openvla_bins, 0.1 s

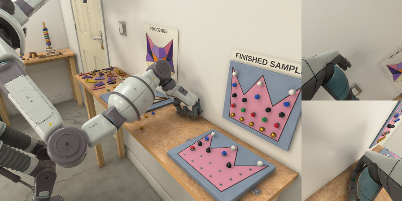R 169 72 960, 13 80 59, 85 22 -49, 0, tips 24 43 132, 27 73 135, 8 54 90. L -284 -560 1114, 33 73 59, -82 53 -20, 119, tips 22 14 152, 30 -130 154, 6 -130 154. Base. Camera 1346, -3 -89 -46

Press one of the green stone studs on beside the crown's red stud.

128 123 125 128 128 128 0 128 129 128 129 127 128 128 128 127 128 128 128 128 128 128 255 128 128 128 128 128 128 128 128 128 128 128 128
